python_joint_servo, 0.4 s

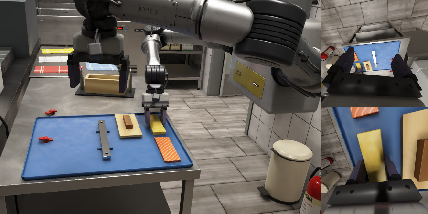R joints 81 52 -107 132 -108 59 -8, 358 -153 880, 0 29 -96, 100 0 0, 49. L joints 119 39 -109 80 112 -93 110, 592 270 1179, 1 -2 -100, 95 -31 1, 94. Torso joints 323. Base. Camera 633 960 1415, -23 -89 -39, -97 23 6
right.servo_j([1.416, 0.909, -1.863, 2.296, -1.881, 1.036, -0.143])
right.gripper.move(0.049)
left.servo_j([2.071, 0.683, -1.906, 1.394, 1.955, -1.615, 1.917])
left.gripper.move(0.094)
torso.move(0.323)
base.move(0.000, 0.000, 0.000)

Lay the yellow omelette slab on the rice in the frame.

right.servo_j([1.508, 1.021, -1.829, 2.322, -1.782, 1.071, -0.096])
right.gripper.move(0.046)
